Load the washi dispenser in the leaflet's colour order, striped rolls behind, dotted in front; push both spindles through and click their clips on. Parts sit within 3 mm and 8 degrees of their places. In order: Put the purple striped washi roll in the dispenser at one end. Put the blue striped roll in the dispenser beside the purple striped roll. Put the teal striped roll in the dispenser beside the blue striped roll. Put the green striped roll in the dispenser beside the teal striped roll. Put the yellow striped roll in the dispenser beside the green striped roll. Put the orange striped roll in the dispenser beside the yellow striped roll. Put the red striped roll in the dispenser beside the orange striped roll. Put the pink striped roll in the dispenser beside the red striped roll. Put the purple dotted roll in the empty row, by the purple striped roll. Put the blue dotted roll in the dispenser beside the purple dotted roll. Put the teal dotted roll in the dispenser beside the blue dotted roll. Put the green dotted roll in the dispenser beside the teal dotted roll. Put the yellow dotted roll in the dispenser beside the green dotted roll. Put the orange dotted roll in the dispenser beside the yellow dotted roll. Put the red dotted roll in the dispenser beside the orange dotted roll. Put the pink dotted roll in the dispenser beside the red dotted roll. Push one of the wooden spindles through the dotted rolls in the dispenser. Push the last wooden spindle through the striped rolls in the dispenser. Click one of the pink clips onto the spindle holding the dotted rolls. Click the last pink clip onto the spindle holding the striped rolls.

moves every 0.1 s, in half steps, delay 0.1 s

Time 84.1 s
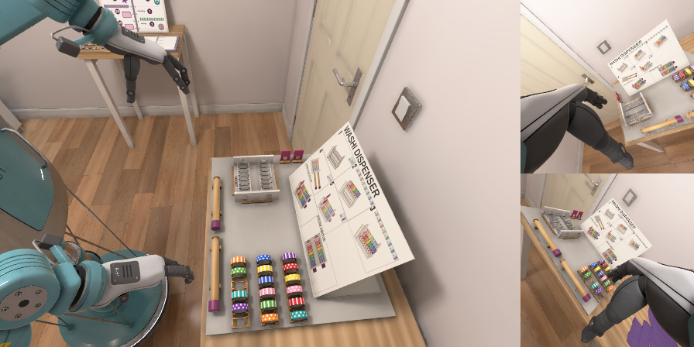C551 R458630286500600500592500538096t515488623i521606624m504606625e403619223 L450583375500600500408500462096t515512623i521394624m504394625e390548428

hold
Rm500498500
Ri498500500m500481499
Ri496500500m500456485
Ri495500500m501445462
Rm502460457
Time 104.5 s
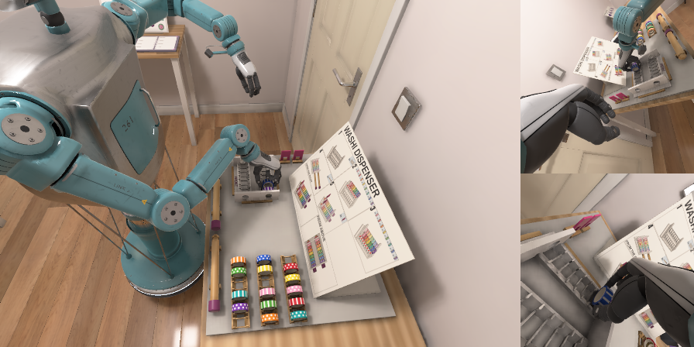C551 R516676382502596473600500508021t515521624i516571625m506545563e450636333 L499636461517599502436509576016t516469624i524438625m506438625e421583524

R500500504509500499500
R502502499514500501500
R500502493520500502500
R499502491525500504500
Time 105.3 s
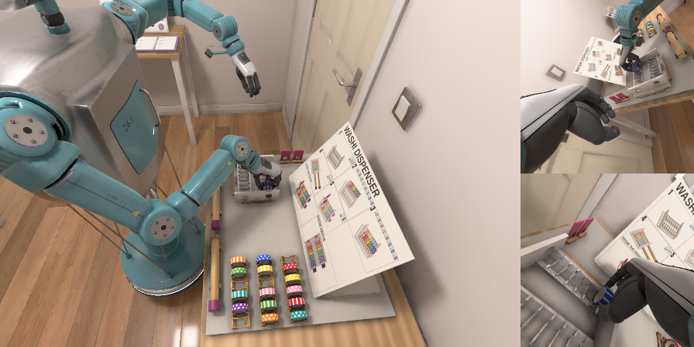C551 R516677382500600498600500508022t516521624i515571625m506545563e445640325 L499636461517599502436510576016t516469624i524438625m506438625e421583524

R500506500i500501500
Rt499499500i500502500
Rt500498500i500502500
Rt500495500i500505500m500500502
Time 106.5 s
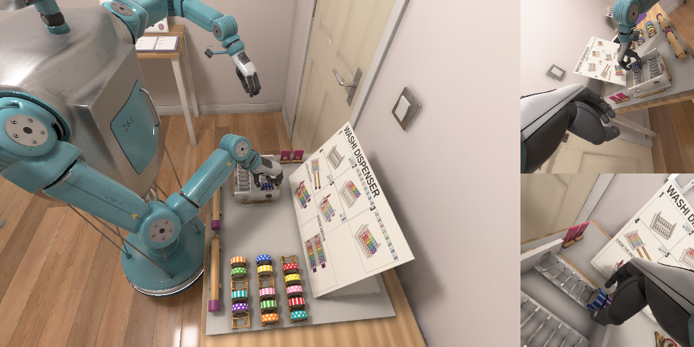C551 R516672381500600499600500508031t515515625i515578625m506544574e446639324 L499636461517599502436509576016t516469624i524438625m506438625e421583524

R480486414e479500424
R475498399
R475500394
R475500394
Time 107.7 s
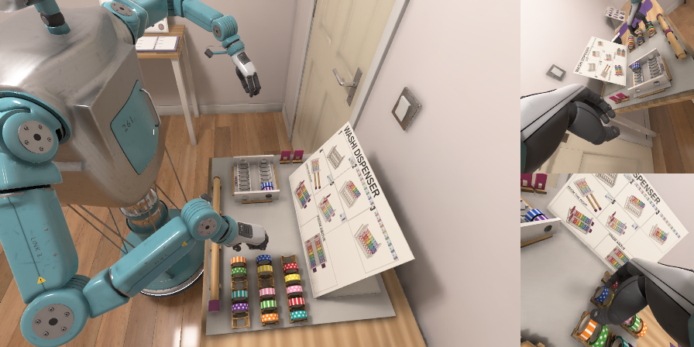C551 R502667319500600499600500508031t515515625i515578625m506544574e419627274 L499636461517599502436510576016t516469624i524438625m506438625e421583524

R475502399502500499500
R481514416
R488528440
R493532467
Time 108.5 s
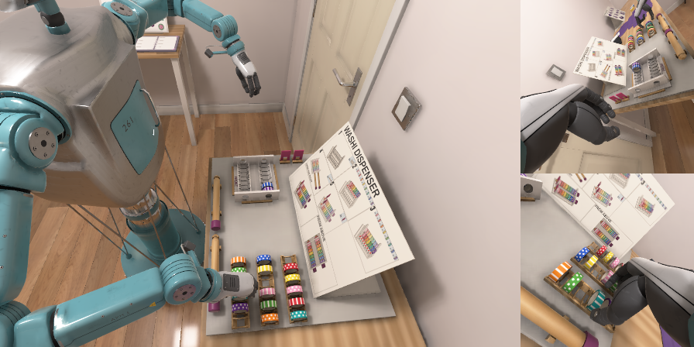C551 R496674294500600500600500508031t515515625i515578625m506544574e406613263 L499636461517599502436509576016t516469624i524438625m506438625e421583524

R500512500498500501500
R500524500
R500528500
R500526500t500503500i500497500
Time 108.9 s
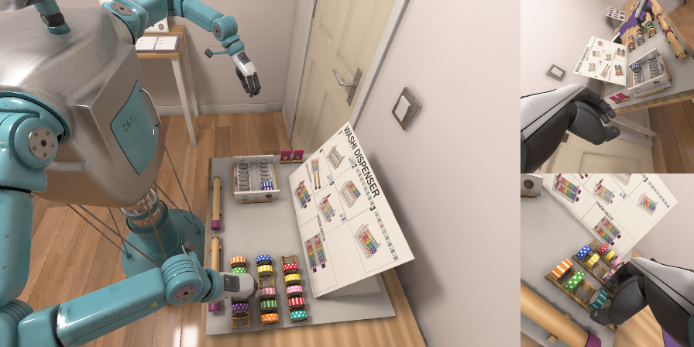C551 R496676294500600499600500508031t515515625i515578625m506544574e406615263 L499636461517599502436509576016t516469624i524438625m506438625e421583524

R500520500t500509500i500492500
R500510500t500502500i500499500
R500504500t500506499i500495499m500500499
Rt501509498i501490498m500500497
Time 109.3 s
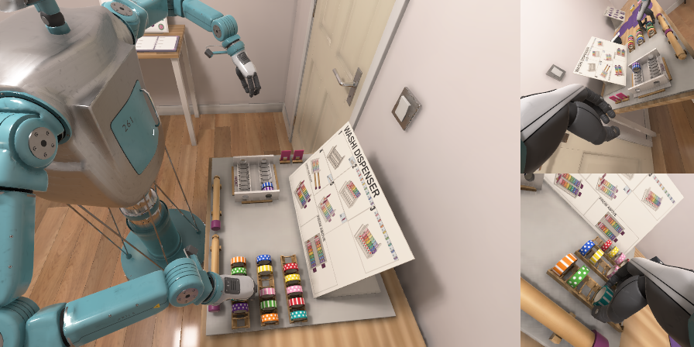C551 R496680294500600499600500509025t515519625i515575625m506544574e406617265 L499636461517599502436509576016t516469624i524438625m506438625e421583524

Rt501513498i501486498
Rm500500497
R500498500t500512498m500500497
R500484500m500500497
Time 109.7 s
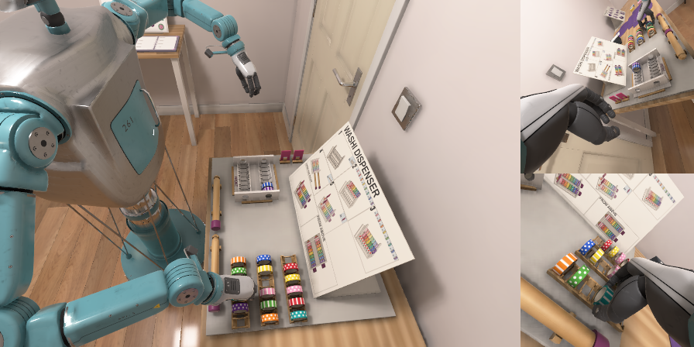C551 R496680294500600499600500508021t515522624i515572625m506544570e406617265 L499636461517599502436509576016t516469624i524438625m506438625e421583524

R500464500t501512497m500500497
R502438503m500500497
R503424512
R508436537498500501500t501512498i502488497m500500497
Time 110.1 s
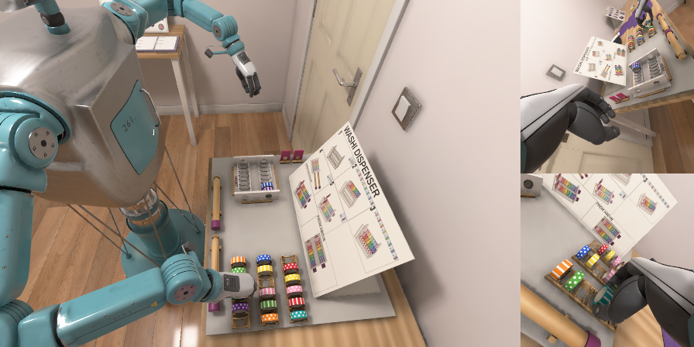C551 R496673295500600499600500508021t515522624i515572625m506544567e406613263 L499636461517599502436509576016t516469624i524438625m506438625e421583524

R513462566496500500500
R518484591493500500500
R522494605491500501500m500501498
R523498611491500501500
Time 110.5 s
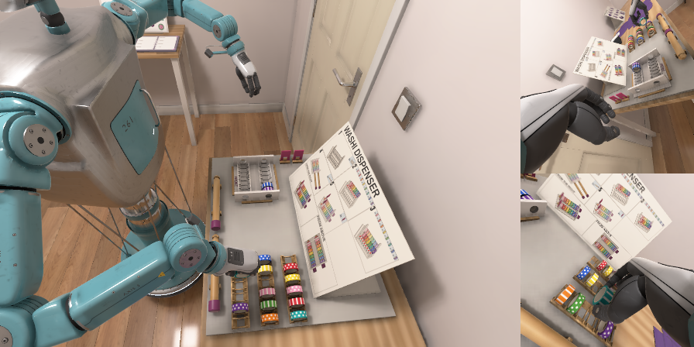C551 R499664310500600495600500508021t515522624i516572625m506544564e417623270 L499636461517599502436509576016t516469624i524438625m506438625e421583524

R523498611492500498500
R522500612492498498500
R522500612493498500500
R522500612493500500500
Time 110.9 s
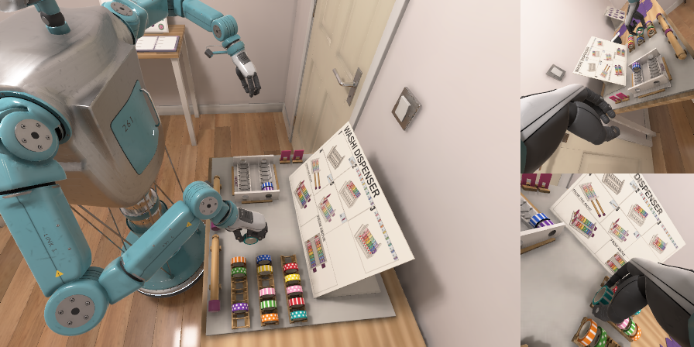C551 R504663333501599489600500509021t515522624i516572625m506545562e431634288 L499636461517599502436509576016t516469624i524438625m506438625e421583524

R523500611492500498500
R522498612492500498500
R521498611493500500500e558502596
R521500611491500501500
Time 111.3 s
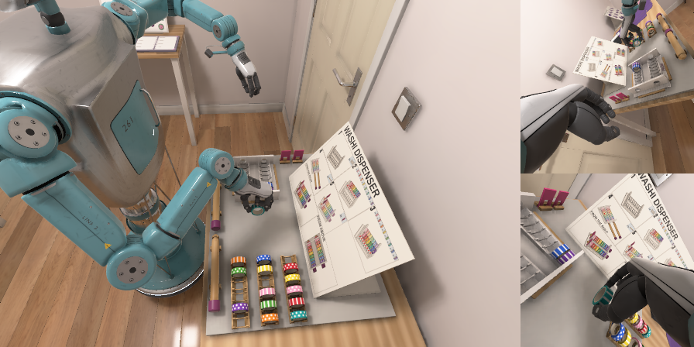C551 R509663357501599483600500508021t515522624i516572625m506545562e444638309 L499636461517599502436509576016t516469624i524438625m506438625e421583524

R522500610490500499500
R522500610492498498500
R521500604495498499500
R518506587495500499500
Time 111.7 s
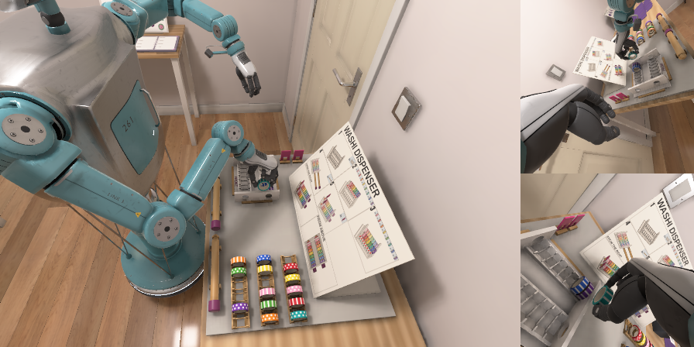C551 R513663377501597477600501509021t515522624i516572625m506545562e451636325 L499636461517599502436509576016t516469624i524438625m506438625e421583524

R512516565e521476552
R508536530499500498500e515484514
R504550500
R501546486
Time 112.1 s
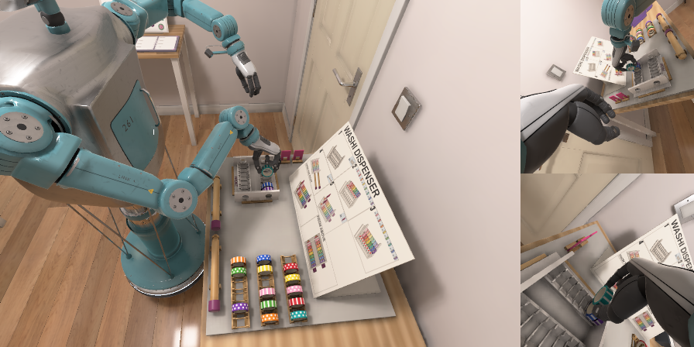C551 R516668390502596474600500508021t515522624i516572625m506545562e455632337 L499636461517599502436509576016t516469624i524438625m506438625e421583524

R501530486
R500516493
R501506497
hold
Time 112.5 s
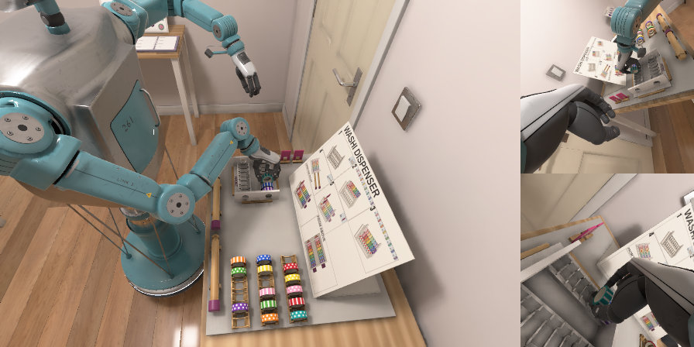C551 R516674388502597474600500508021t515522624i516572625m506545562e453633335 L499636461517599502436509576016t516469624i524438625m506438625e421583524

hold
R500508496497500499500
R499516494
R499514498498502501500
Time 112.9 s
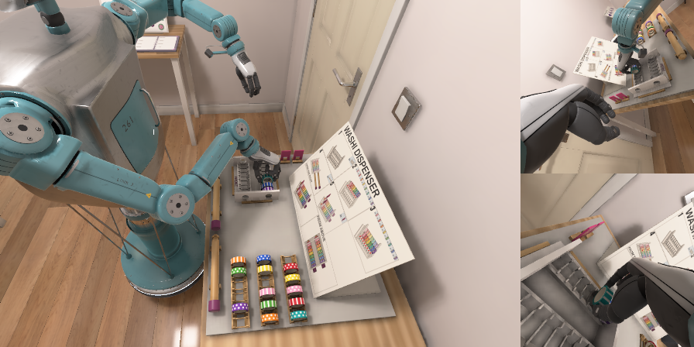C551 R516675387502596473600500508021t515522624i516572625m506545562e453633335 L499636461517599502436509576016t516469624i524438625m506438625e421583524

R500504507503502501500
R501500506507500500500
R499502498514500501500
R499502491522500501500
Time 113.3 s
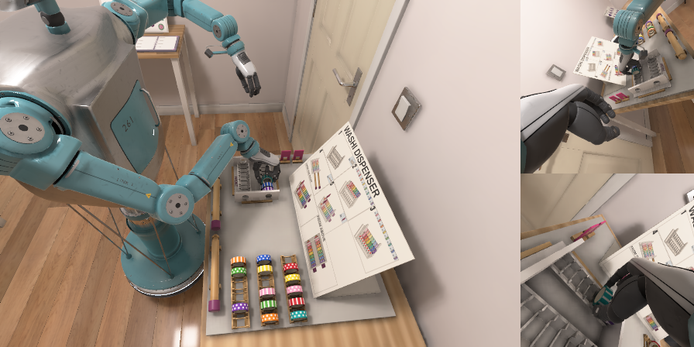C551 R516677388502598478600500508021t515522624i516572625m506545562e452634334 L499636461517599502436509576016t516469624i524438625m506438625e421583524

R501502490527500503500
R501500490527500503500
R501502490522500501500t501510498i500492498
R500506493513500502500t500503500i500497500
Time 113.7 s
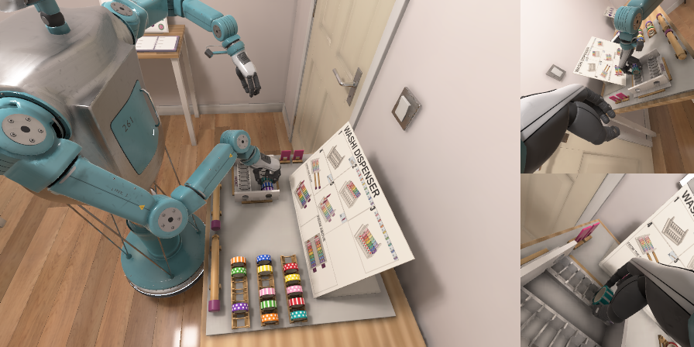C551 R516677387500600496600500508021t515522624i515572625m506545562e449637327 L499636461517599502436510576016t516469624i524438625m506438625e421583524

R501510497t500499500i500501500
Rt500499500
R500502500t500498500i500501500
Rt500498500i500502500
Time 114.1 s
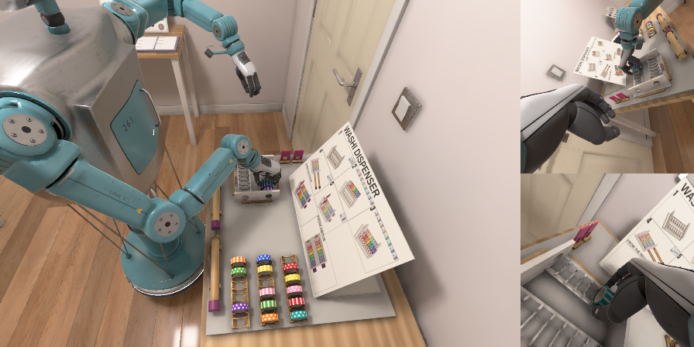C551 R516678386499600498600501508025t515519624i515574625m506545562e448638326 L499636461517599502436509576016t516469624i524438625m506438625e421583524

Rt500495500i500504500m500499502
Ri500505500m500499506
Rt500497500i500503500
R500498500m500500506
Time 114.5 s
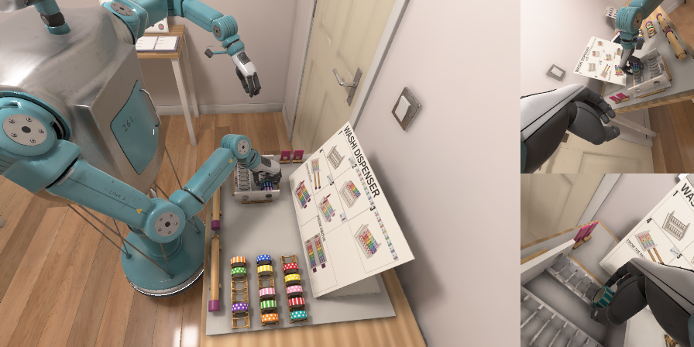C551 R516678386499600498600501508031t515515624i515578625m506544567e448638326 L499636461517599502436509576016t516469624i524438625m506438625e421583524

R500484500m500500506
R501468497
R500454488m500500503e514488485
R499448475
